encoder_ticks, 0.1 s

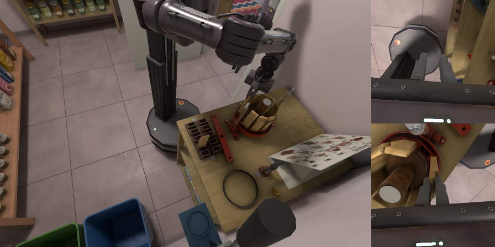R joints 100 7 -113 92 -68 9 -100, 446 13 980, -1 -1 -100, -100 -7 1, 8. L joints 89 58 -126 131 -60 -24 -143, 280 215 894, 0 0 -100, 86 -50 0, 22. Torso joints 823. Base. Camera 481 -614 1618, -25 42 -87, 79 61 6
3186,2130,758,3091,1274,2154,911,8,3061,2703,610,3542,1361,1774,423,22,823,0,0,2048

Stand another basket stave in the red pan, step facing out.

3162,2095,746,3040,1293,2149,886,0,3060,2699,611,3543,1359,1774,428,22,824,0,0,2048
